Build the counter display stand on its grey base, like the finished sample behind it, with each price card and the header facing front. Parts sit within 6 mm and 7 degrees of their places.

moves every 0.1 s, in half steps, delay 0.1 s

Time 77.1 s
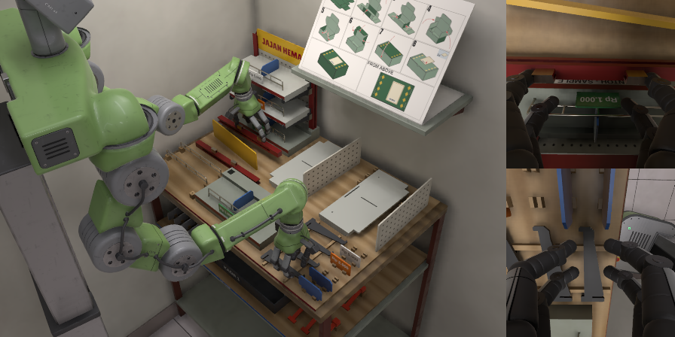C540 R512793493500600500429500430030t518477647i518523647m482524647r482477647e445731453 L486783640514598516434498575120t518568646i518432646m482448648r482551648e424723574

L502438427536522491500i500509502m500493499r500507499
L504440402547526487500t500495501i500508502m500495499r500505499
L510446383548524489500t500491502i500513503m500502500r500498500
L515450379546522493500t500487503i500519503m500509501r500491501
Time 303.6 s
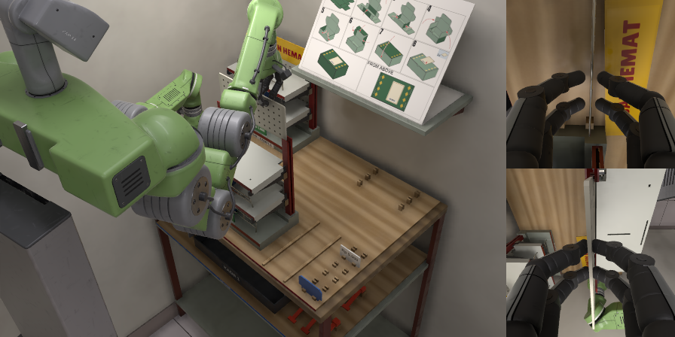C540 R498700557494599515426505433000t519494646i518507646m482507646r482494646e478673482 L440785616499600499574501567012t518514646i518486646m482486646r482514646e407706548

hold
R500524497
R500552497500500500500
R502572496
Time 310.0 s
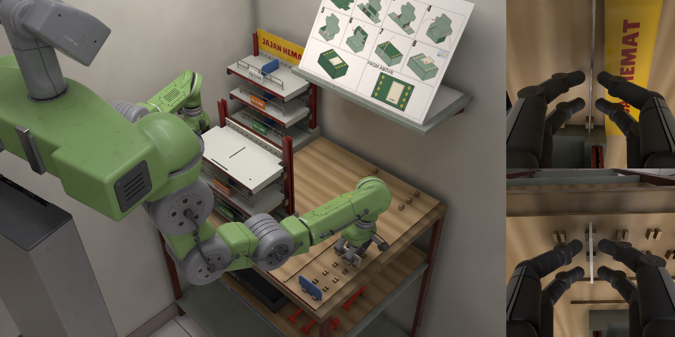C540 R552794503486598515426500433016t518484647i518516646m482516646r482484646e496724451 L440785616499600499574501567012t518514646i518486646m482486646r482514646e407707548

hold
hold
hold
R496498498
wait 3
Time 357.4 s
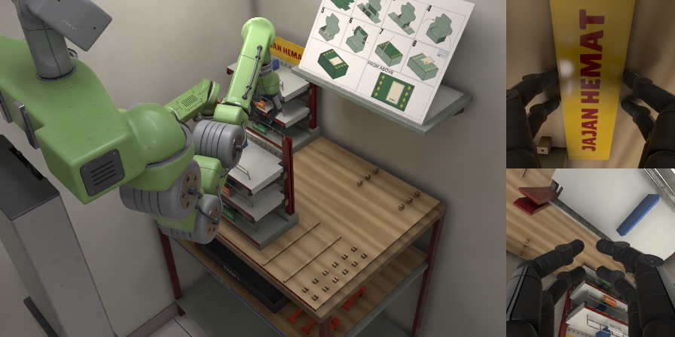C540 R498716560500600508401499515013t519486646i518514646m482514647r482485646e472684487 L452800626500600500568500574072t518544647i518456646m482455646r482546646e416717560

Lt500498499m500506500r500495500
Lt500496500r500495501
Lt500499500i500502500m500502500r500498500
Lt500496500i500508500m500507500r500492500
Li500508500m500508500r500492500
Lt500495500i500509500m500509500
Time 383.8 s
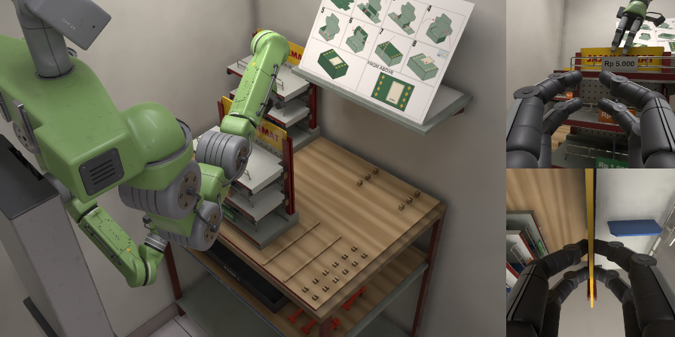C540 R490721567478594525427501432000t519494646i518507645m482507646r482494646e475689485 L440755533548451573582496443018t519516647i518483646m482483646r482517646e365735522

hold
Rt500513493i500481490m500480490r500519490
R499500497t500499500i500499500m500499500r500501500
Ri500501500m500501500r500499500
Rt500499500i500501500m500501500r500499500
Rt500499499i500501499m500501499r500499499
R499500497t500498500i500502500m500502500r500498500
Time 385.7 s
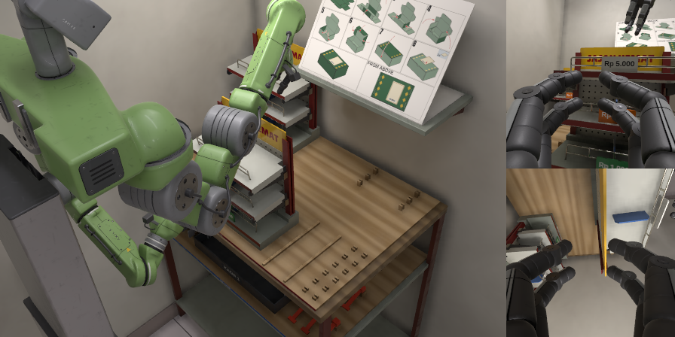C540 R504695562481594528420502440040t519472646i518528647m482528647r482472646e482672485 L441755533548451573582496443018t519516647i518483646m482483646r482517646e365735522

hold
hold
hold
hold
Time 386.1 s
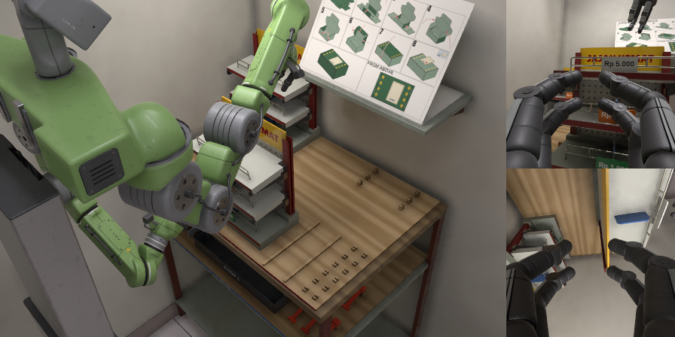C540 R504695562481594528420501440040t519472646i518528647m482528647r482472646e482671485 L440755533548451573582496443018t519516647i518483646m482483646r482517646e365735522

hold
hold
hold
hold
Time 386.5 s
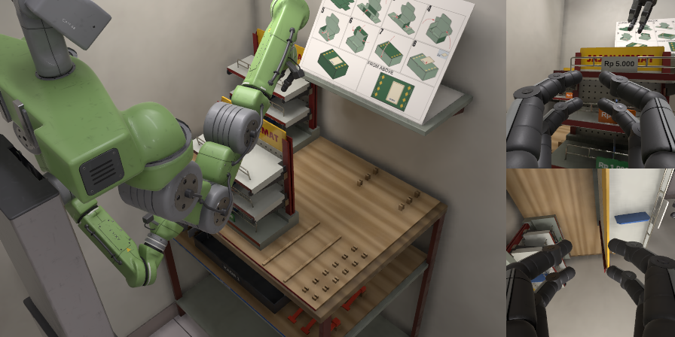C540 R504695562481594528420501440040t519472646i518528647m482528647r482472646e482672485 L441755533548451573582496443018t519516647i518483646m482483646r482517646e365735522

hold
hold
hold
hold
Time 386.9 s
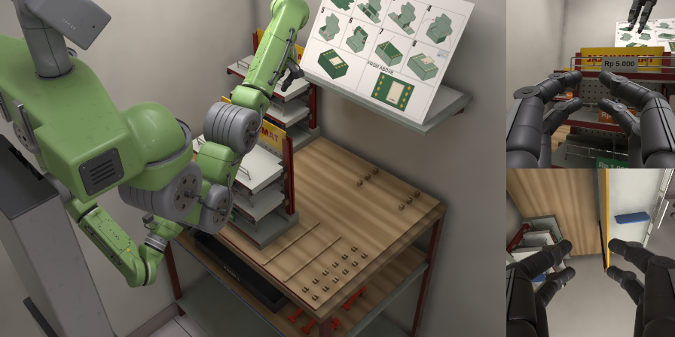C540 R504695562481594528420501440040t519472646i518528647m482528647r482472646e482672485 L440755533548451573582496443018t519516647i518483646m482483646r482517646e365735522

hold
hold
hold
hold
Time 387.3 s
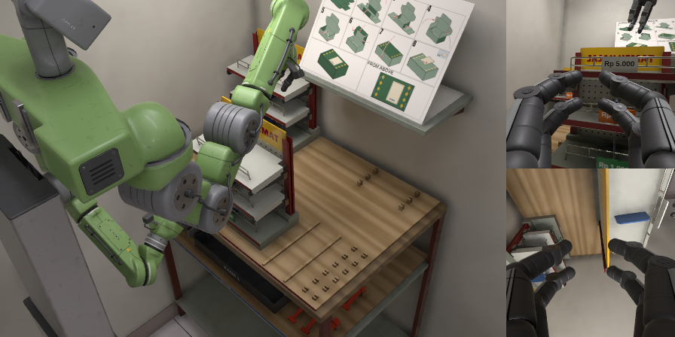C540 R504695562481594528420501440040t519472646i518528647m482528647r482472646e482672485 L440755533548451573582496443018t519516647i518483646m482483646r482517646e365735522

done
